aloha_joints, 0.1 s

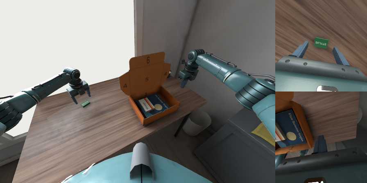R joints 80 28 -75 46 77 -89 -11, 628 -285 138, 3 1 -100, 47 -88 0, 0. L joints 64 45 -66 64 63 -85 69, 568 394 61, 6 12 -99, 79 -62 -3, 83. Torso joints 313. Base. Camera 113 2 547, 74 2 -67, 3 -100 0
[1.111, 0.778, -1.148, 1.121, 1.107, -1.484, 1.198, 0.75, 1.398, 0.487, -1.310, 0.807, 1.341, -1.559, -0.189, 0.00, 0.313, 0.000, 0.000, 0.000]

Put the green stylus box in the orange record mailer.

[1.075, 0.752, -1.150, 1.069, 1.090, -1.432, 1.190, 0.75, 1.398, 0.488, -1.310, 0.808, 1.341, -1.559, -0.188, 0.00, 0.313, 0.000, 0.000, 0.000]
